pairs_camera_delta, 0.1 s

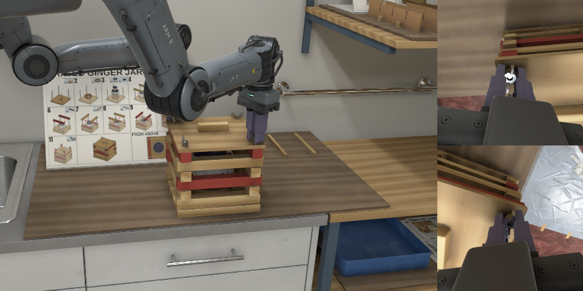R 91 -25 1296, -4 92 38, 68 30 -66, 15. L -119 -83 1414, -4 93 37, 100 6 -3, 16. Base. Camera 680, 4 -92 -38

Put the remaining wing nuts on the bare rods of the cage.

R: position x=+0 y=+3 z=+0 rotation rx=-0.2 ry=+0.0 rz=+0.0 grip=+29 | L: position x=+0 y=+3 z=+1 grip=+28 | base forward=+0 left=+0 turn_left=+0.0
